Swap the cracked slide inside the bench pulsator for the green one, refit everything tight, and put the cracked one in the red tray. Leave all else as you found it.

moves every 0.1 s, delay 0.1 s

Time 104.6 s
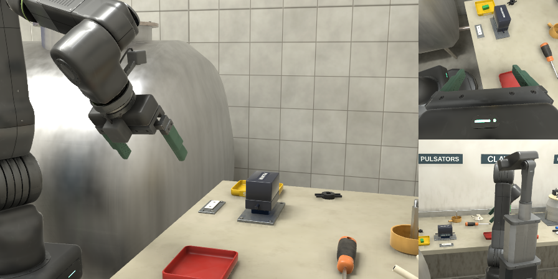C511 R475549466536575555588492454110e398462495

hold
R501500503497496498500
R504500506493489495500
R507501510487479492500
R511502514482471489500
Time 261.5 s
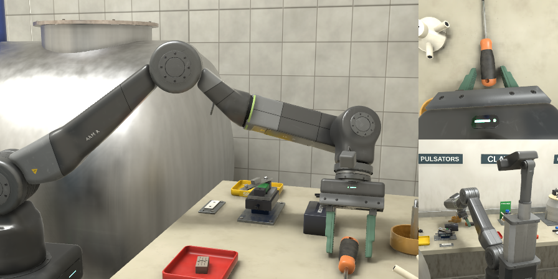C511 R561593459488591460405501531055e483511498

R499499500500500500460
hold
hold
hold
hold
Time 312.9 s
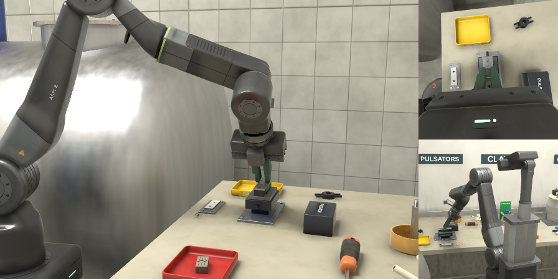C511 R530576522516584552595500469011e442474502

hold
hold
R499500500500500500522
hold
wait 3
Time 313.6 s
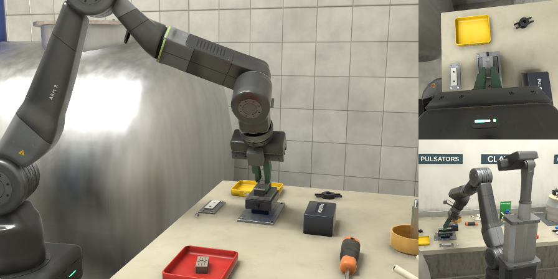C511 R530576522516584551595500469017e442474502

hold
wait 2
R499489499500500500491
R494482499498500500500
R475488497491499502500
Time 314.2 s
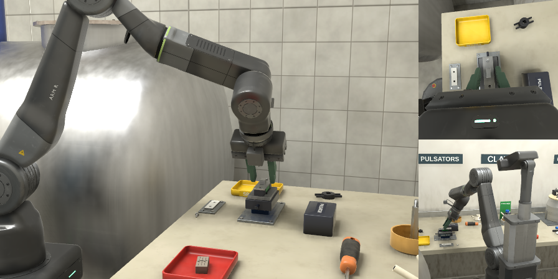C511 R530574522516584552595500469033e441474502

R456501495482499504500
R447512493478498505500
R446521492477496506500
R450527492478494506500
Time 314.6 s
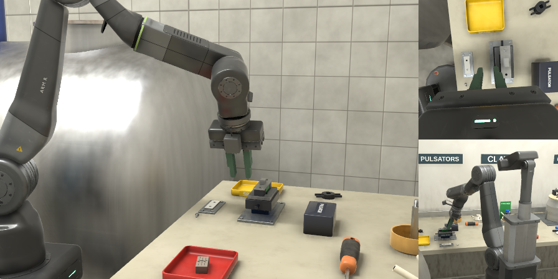C511 R514574520511594532596498471024e428468505

R456528493480494506500
R467523494485494505500
R478516496490496503500
R489508498495498502500
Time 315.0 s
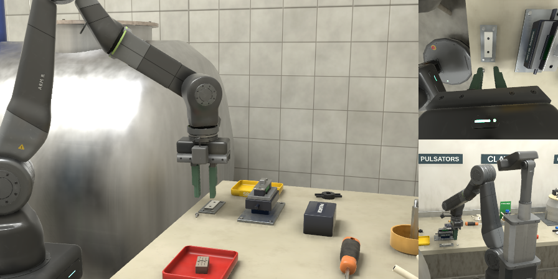C511 R495585517502600505598499480024e423467509

hold
hold
hold
R499505500
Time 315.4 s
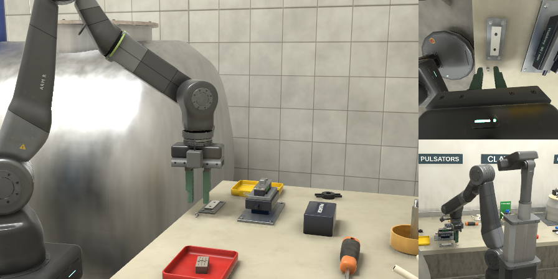C511 R493587517500600500598500482024e423467510

R498511500500501500500
R499514500
R499513500
R499510500
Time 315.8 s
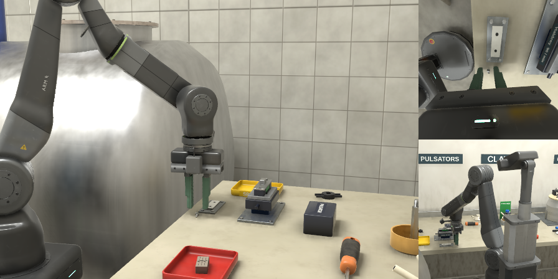C511 R492592517500600500598500481024e427468512

R499507500
hold
hold
hold
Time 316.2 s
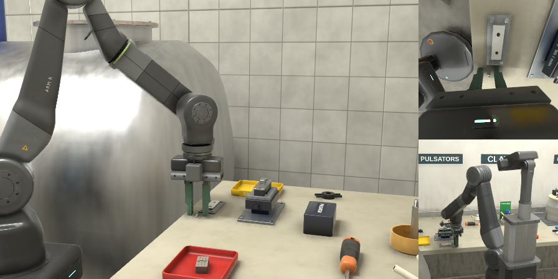C511 R492595517500600500598500481024e428469512

R499500499500501500476
hold
hold
R500499500
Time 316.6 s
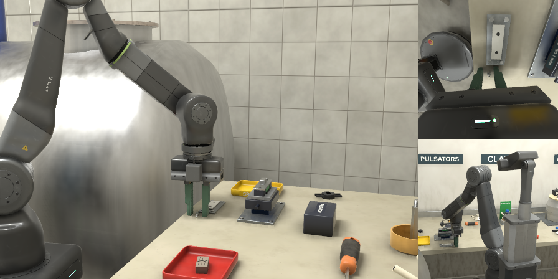C511 R492595517500600500598500480008e428469512

hold
hold
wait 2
R500488500501500500500
R502477500504501499500
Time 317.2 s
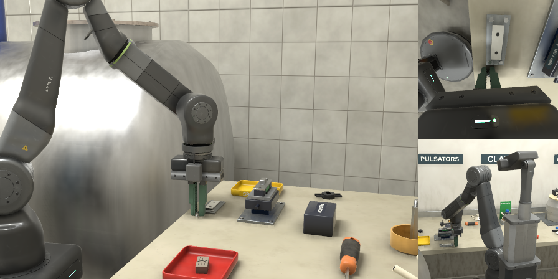C511 R493593517500600500598500480008e427469512

R510474501516507496500
R519476502527512493500
R526478501533515490500
R529479501534516487500
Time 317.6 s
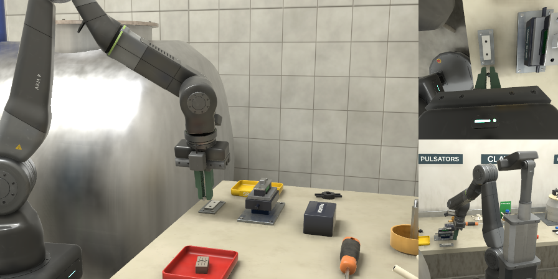C511 R500583518512594533594500465008e423466504

R531478501533516484500
R532477500531518481500
R534477497528520480500
R535479495526522480500
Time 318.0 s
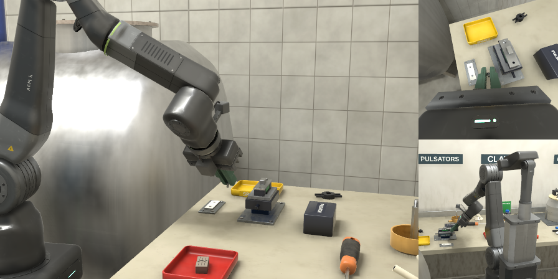C511 R512574518542567561583498444008e423467498

R535482494522524481500
R532487492518524483500
R520500494511516489500
R507511497505507495500
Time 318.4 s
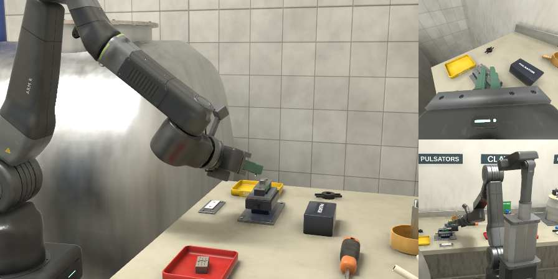C511 R527568514576534556560499420008e429469492

R501510500
hold
R498501502
hold
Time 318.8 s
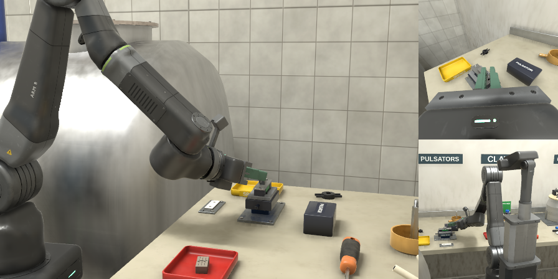C511 R528571514578531554557500418008e435471489

hold
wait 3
R500499501
hold
hold
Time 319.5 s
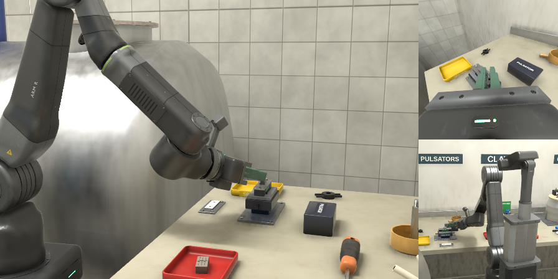C511 R528571514578531554557500418008e435471489

hold
R499502500
R499504499
R499504499
R499503500
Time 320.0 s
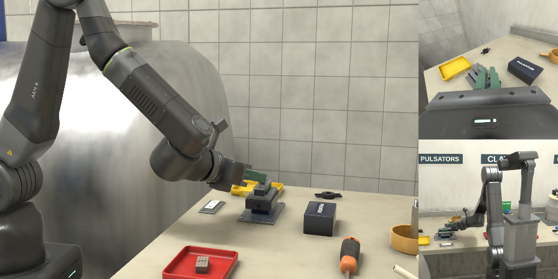C511 R528572514578531554557500418008e436472489

hold
hold
R499500500
hold
hold
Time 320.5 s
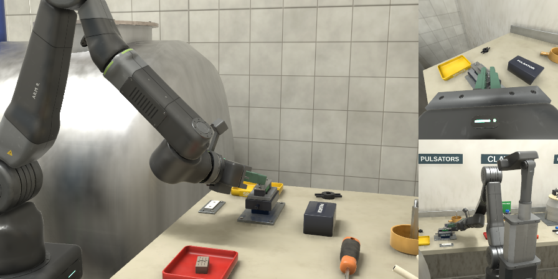C511 R528573514578531554557500418008e437472489

hold
R500500501
hold
R499501500
hold
R499500500
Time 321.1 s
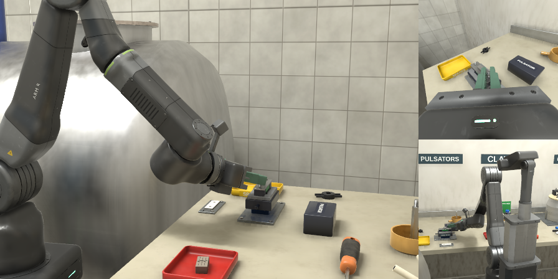C511 R528574514578531554557500418008e437472489

R500500500
R500501500
R499501500
hold
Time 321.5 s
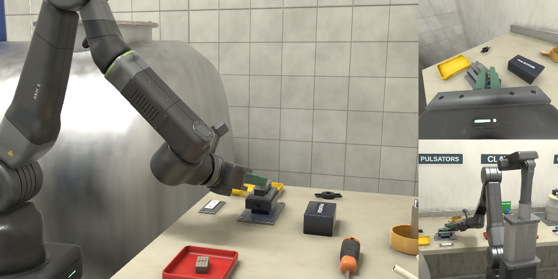C511 R528574514578531554557500418008e438473488

R499500500
hold
R499500501
R499499500
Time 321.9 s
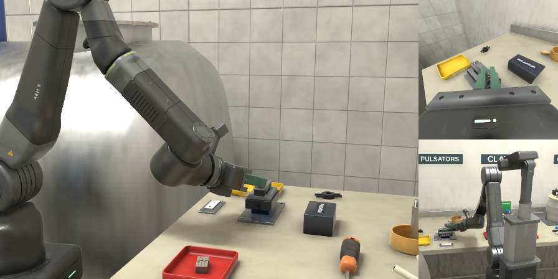C511 R528575514578531554557500418008e438473488

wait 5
R499499500500500500512
hold
hold
hold
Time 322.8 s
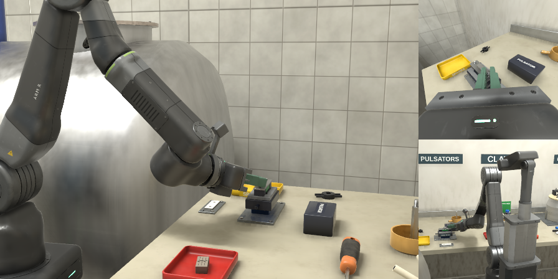C511 R528575514578531554557500418008e438473488

hold
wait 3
R500490500498499499500
R501481498495496497500
R504481493485489491500
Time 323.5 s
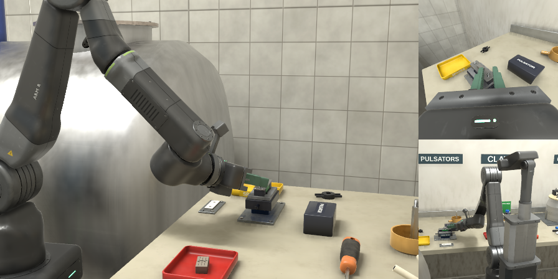C511 R528573514578531554558499418020e436472489

R508487488475482485500
R511491486471478482500
R511495485470477482500
R510498484470476482500
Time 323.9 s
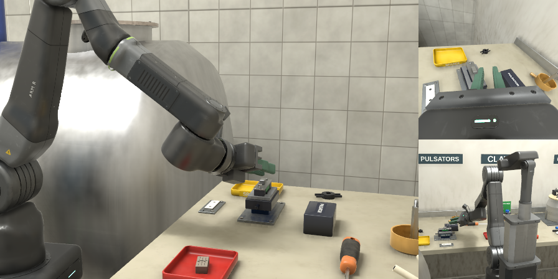C511 R532567510570535562571463440020e434471488

R510500484470475483500
R510504484470474484500
R510506484470473485500
R510508484471473486500
